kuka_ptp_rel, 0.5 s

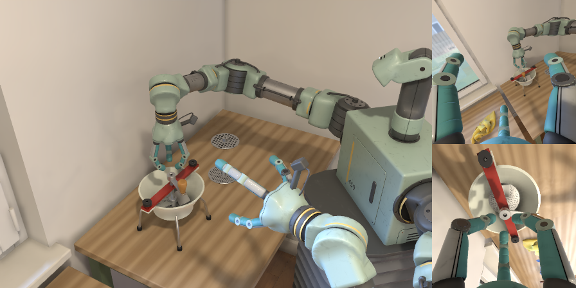R joints 98 47 -85 86 -130 126 89, 541 -312 243, 0 0 -100, 6 100 0, 33, tips 0 -25 146, 21 12 146, -22 12 147. L joints 64 56 -27 134 -102 52 -80, 431 101 477, 43 -90 -7, -88 -44 17, 142, tips 0 82 147, 71 -41 147, -71 -41 147. Torso joints 360. Base. Camera 627 788 1050, -16 -81 -56, -98 21 -1

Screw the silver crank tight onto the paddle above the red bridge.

R: PTP_REL {A1 4.57, A2 -2.06, A3 -6.64, A4 2.61, A5 7.59, A6 -5.88, A7 -48.66}
R: GRIP(33.9)
